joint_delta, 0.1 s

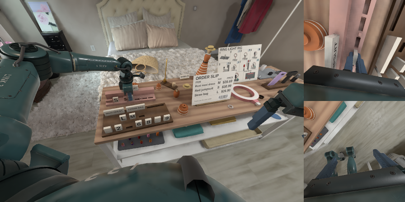R joints 122 64 -100 126 -68 97 -118, 338 -243 903, 0 0 -100, 0 -100 0, 110. L joints 98 44 -117 82 -81 70 -29, 530 289 706, 1 0 -100, -89 -45 -1, 10. Torso joints 212. Base. Head 17 44. Camera 107 24 1144, 69 21 -70, 29 -96 0

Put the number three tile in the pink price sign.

R500499500499500500500500 L498500499500499498500514 B500500500
